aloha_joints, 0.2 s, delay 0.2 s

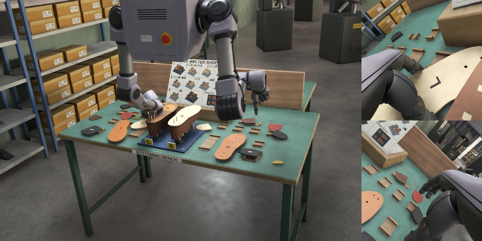R joints -38 15 135 10 -50 0, 306 -290 220, 16 0 -99, 97 18 16, 83, tips 15 -2 125, 25 96 126, 5 96 125, -11 40 66, -27 38 59. L joints -4 6 65 -36 -39 82, 420 388 6, 11 -5 -99, -59 -81 -3, 96, tips 15 12 123, 26 -103 125, 5 -105 126, -11 -40 66, -27 -38 60. Torso joints 662. Base. Camera -1195 -690 837, 80 44 -40, 45 -89 -7
[-0.063, 0.103, 1.142, -0.626, -0.685, 1.423, 1.00, 0.015, 0.012, 0.123, 0.026, -0.103, 0.125, 0.005, -0.105, 0.126, -0.011, -0.040, 0.066, -0.027, -0.038, 0.060, -0.665, 0.265, 2.356, 0.175, -0.870, 0.004, 0.87, 0.015, -0.002, 0.125, 0.025, 0.096, 0.126, 0.005, 0.096, 0.125, -0.011, 0.040, 0.066, -0.027, 0.038, 0.059, 0.662, 0.000, 0.000, 0.000]

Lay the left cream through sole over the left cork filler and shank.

[-0.063, 0.103, 1.144, -0.625, -0.686, 1.422, 0.93, 0.015, 0.005, 0.125, 0.025, -0.103, 0.125, 0.005, -0.100, 0.125, -0.011, -0.040, 0.067, -0.027, -0.038, 0.060, -0.664, 0.265, 2.356, 0.175, -0.871, 0.004, 0.87, 0.015, -0.002, 0.125, 0.025, 0.096, 0.126, 0.005, 0.096, 0.125, -0.012, 0.040, 0.065, -0.027, 0.038, 0.059, 0.663, 0.000, 0.000, 0.000]
